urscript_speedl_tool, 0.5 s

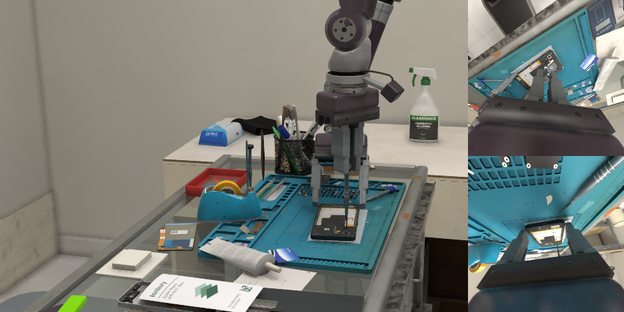R 177 459 1357, -12 80 -59, 98 0 -19, 74. L 174 356 1235, 0 100 0, -84 0 -54, 14. Base. Camera 486, -1 26 96, 100 3 0

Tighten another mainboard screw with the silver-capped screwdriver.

speedl(in_tool([0.000, 0.000, 0.000, 0.00, 0.00, 0.00]), a=5) # right
rq_move(71) # right
speedl(in_tool([0.000, 0.000, 0.000, -0.01, 0.01, 2.09]), a=5) # left
rq_move(255) # left
set_base([0.000, 0.000, 0.000])
